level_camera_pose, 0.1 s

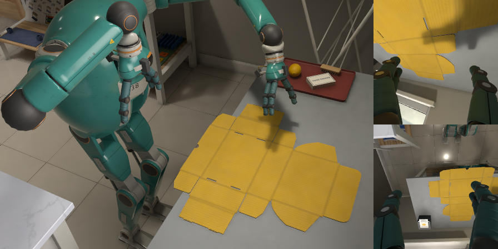R -176 661 820, 1 100 -1, 47 1 88, 126, tips 0 -75 146, 12 74 147, -12 74 147. L 246 907 1047, 12 85 -51, 70 29 65, 126, tips 0 75 145, 12 -74 147, -12 -74 147. Base. Camera 1835, -6 68 73, 100 8 0
R456665455501600499547501588126t500500500i500500500m500500500 L561727512512585449570529565126t500500500i500500500m500500500 B500500500

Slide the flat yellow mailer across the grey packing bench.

L562728513513585448563533570126
